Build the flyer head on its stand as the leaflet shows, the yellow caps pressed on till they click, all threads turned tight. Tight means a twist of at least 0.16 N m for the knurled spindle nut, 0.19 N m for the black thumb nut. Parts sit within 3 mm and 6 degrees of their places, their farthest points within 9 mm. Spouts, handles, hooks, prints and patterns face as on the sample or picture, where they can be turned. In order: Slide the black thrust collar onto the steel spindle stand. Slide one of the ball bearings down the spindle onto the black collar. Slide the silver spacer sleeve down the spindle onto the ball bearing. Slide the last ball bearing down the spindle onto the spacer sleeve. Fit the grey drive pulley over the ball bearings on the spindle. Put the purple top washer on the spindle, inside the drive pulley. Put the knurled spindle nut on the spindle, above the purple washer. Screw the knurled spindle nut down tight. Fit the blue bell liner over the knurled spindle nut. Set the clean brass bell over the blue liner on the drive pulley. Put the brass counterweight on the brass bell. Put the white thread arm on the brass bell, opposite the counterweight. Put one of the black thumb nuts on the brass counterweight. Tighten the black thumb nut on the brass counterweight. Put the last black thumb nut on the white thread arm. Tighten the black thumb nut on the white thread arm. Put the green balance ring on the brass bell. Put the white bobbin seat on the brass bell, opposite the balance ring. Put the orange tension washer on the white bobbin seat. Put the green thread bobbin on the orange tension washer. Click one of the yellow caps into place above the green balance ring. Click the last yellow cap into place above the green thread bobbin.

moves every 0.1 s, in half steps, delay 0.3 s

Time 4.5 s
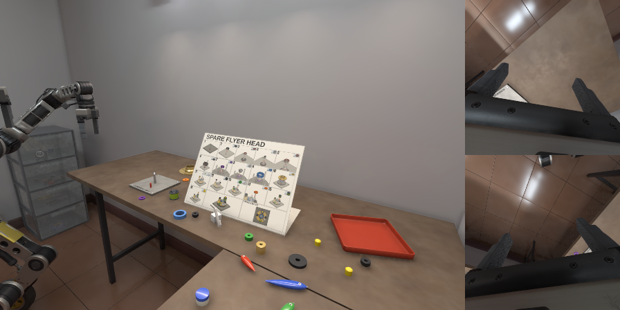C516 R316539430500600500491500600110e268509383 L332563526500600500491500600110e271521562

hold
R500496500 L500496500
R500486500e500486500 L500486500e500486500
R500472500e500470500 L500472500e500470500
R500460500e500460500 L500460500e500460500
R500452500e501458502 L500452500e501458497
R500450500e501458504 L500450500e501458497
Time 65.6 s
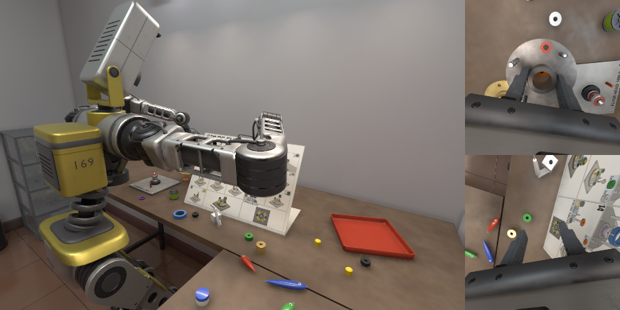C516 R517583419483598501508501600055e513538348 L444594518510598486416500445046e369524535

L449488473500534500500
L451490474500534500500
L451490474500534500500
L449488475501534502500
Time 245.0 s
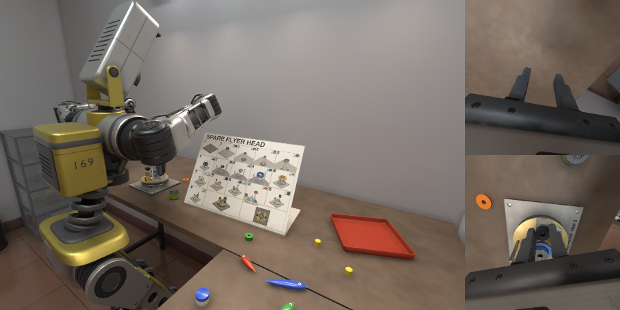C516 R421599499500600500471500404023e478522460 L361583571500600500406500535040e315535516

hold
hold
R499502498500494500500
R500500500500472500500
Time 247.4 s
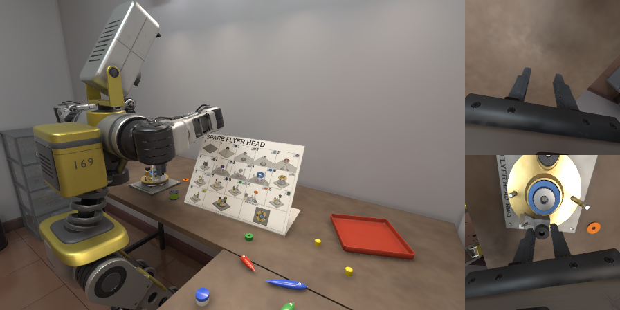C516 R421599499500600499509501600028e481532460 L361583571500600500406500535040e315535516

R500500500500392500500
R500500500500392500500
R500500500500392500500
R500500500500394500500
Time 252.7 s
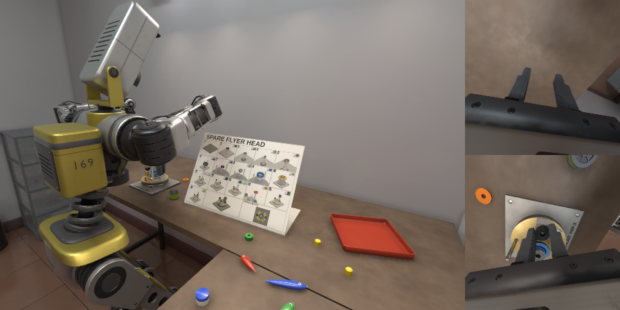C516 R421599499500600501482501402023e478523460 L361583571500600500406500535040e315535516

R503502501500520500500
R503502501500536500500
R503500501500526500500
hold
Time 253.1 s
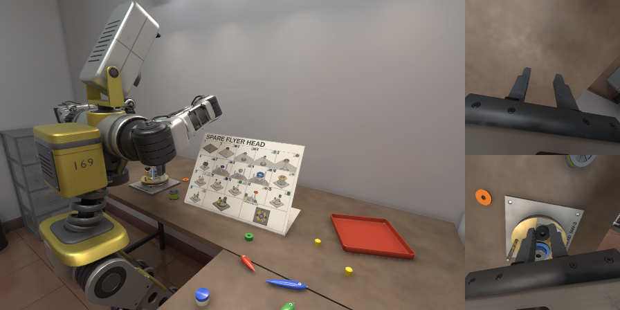C516 R421599499500600501475501403023e478523460 L361583571500600500406500535040e315535516

hold
R503500501500500500510
R503500501500500500505
R500500500500494500500
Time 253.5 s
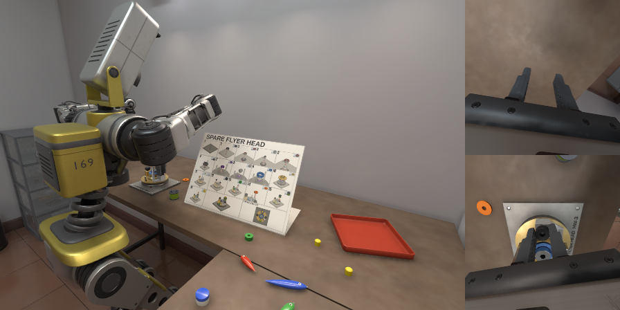C516 R421599499500600501463501407023e478522460 L361583571500600500406500535040e315535516

R498500501500472500500
R498500501500448500500
R500500500500424500500
R500500500500406500500
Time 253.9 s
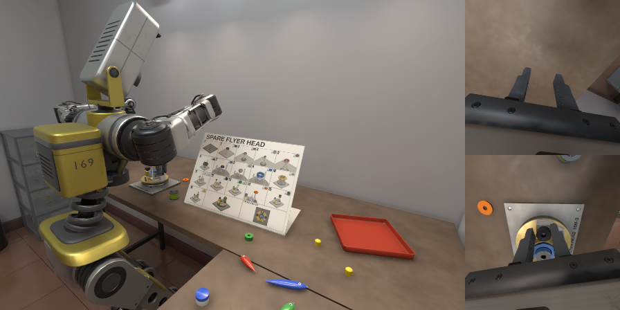C516 R421599499500600501472501404028e478523460 L361583571500600500406500535040e315535516

R500500500500398500500
R500500500500396500500
R500500500500398500500
R500500500500398500500
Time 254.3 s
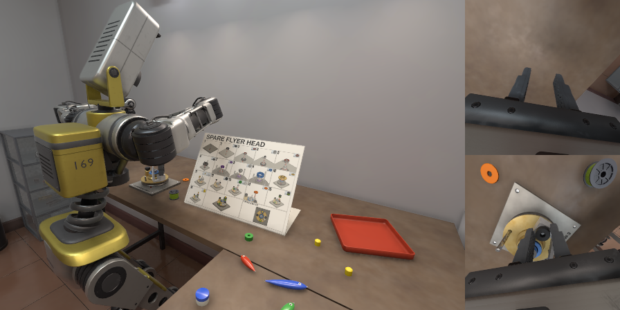C516 R421599499500600501537501407028e479525460 L361583571500600500406500535040e315535516

R500500500500398500500
R500502500500396500500
R500500500500396500500
R500500500500398500500
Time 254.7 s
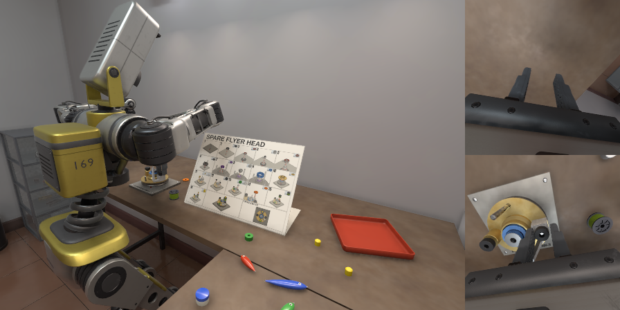C516 R422599499500600500591500459028e480528460 L361583571500600500406500535040e315535516

R500500500500398500500
R500500500500398500500
R500500500500398500500
R500500500500396500500
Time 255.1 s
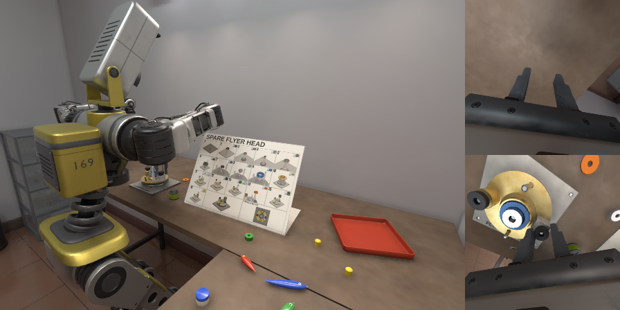C516 R421599499500600499593501535028e481530460 L361583571500600500406500535040e315535516

R500500500500396500500
R500500500500398500500
R500500500500398500500
R500500500501398502500
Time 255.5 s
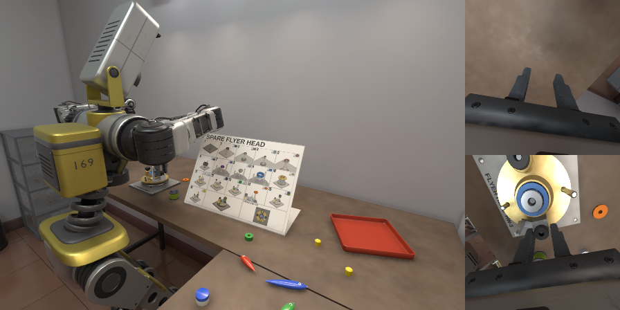C516 R421599499500600499541501591028e481532461 L361583571500600500406500535040e315535516

R500500500501398502500
R500500500500400500500
R500500500500414500500
R500500500500434500500
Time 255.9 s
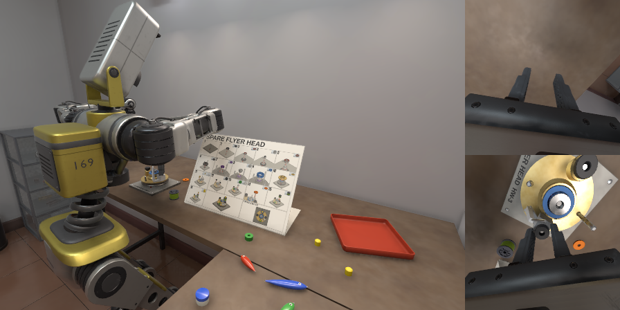C516 R421599499500600500466500594028e481533460 L361583571500600500406500535040e315535516

R500500500500462500500
hold
hold
R500500500500502500473
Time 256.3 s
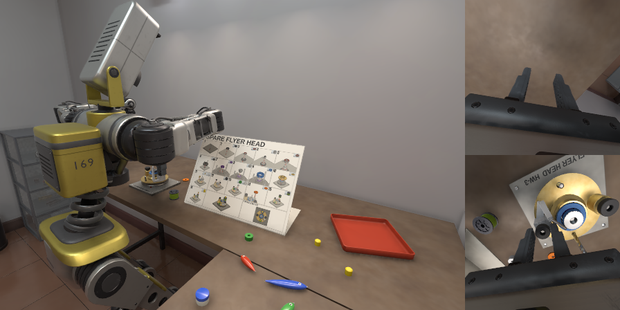C516 R421599499500600500425500566028e481534460 L361583571500600500406500535040e315535516

hold
hold
hold
hold
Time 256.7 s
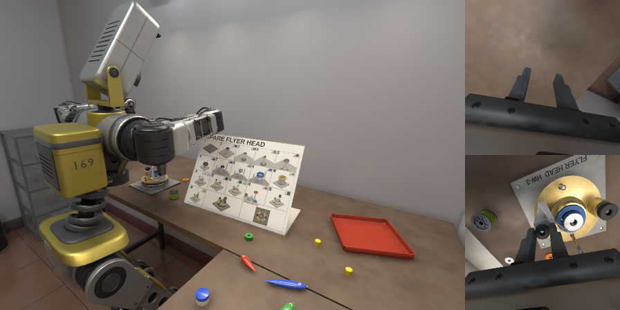C516 R421599499500600500425500566023e481534461 L361583571500600500406500535040e315535516

hold
R502500499500526500500
R502500499500556500500
R502500499500580500500
R500500500500596500500
R500500500500604500500
R500500500500604500500
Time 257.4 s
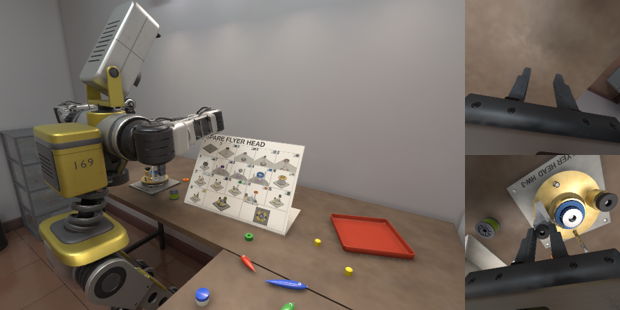C516 R421599499500600500446500584023e481534460 L361583571500600500406500535040e315535516

R500500500500604500500
R501500502500606500500e496490501
R501500502500606500500
R501502502500606500500
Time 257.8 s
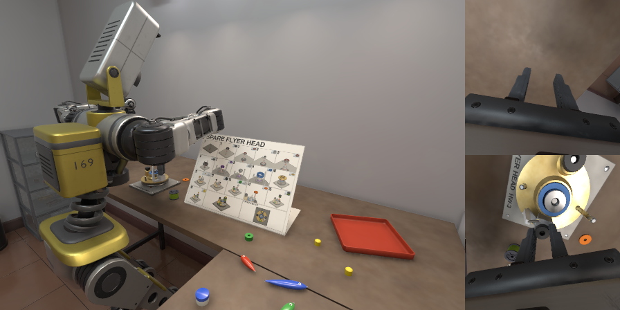C516 R421599499500600500521500598023e481533460 L361583571500600500406500535040e315535516

R501502504500606500500
R501502504500604500500
R501502504500604500500
R501502504500606500500
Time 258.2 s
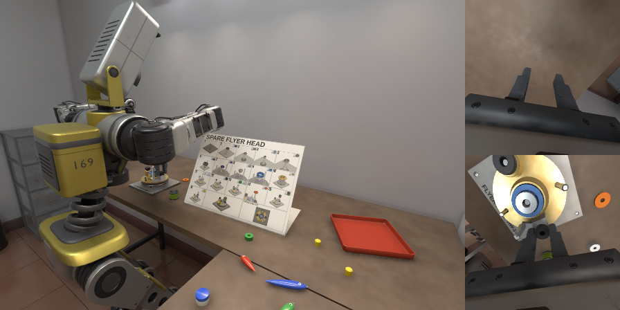C516 R421599499500600500585500553023e481531460 L361583571500600500406500535040e315535516

R504502505500606500500
R504502505500602500500e496484499
R504502505502578499500
R499500498500462500500
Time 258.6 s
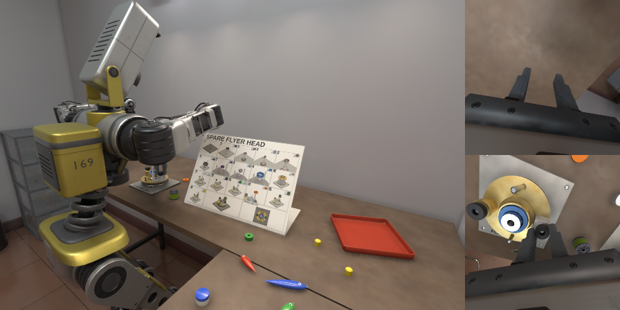C516 R421599499499600500597501478023e480529460 L361583571500600500406500535040e315535516

hold
hold
hold
hold
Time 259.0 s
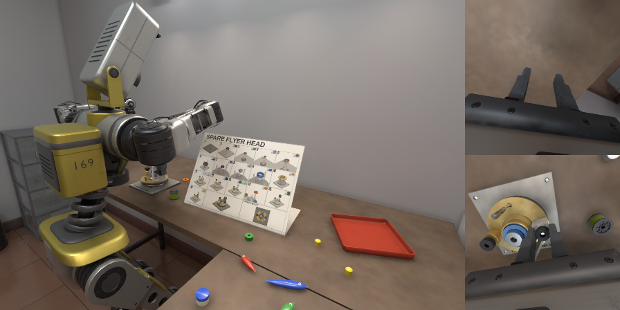C516 R421599500499600500593501464023e480528460 L361583572500600500406500535040e315536516

R499500496498518501500
R499500496498534501500
R499500498498526501500
hold
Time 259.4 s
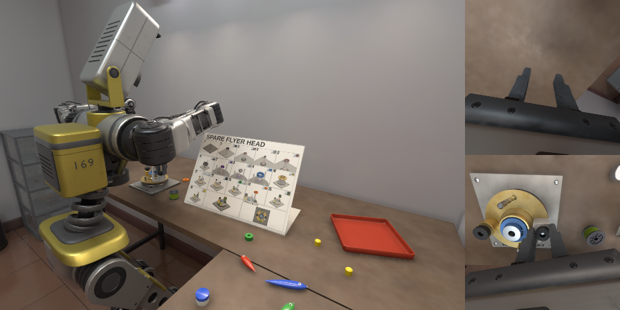C516 R421599499499600500592501460023e480528460 L361583571500600500406500535040e315536516

R499500498500502500500
hold
hold
R499500498500520500500e504504499
